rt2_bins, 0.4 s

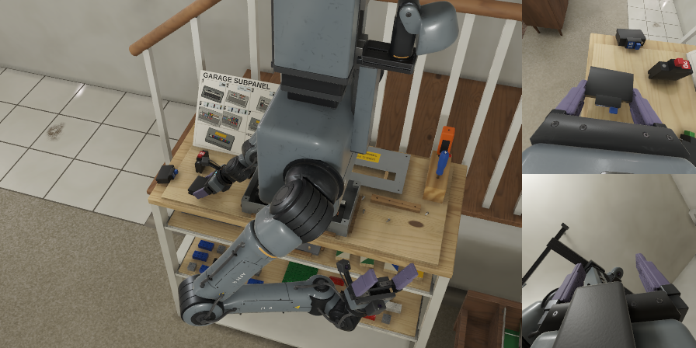R 240 -246 581, 38 0 92, 73 62 -31, 94. L -469 271 75, -70 5 -71, 9 100 -2, 75. Base. Camera 248 -992 1625, -25 65 -72, 94 34 -3

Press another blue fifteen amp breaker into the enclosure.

0 128 128 128 128 128 128 0 153 132 190 92 122 98 78 128 128 128
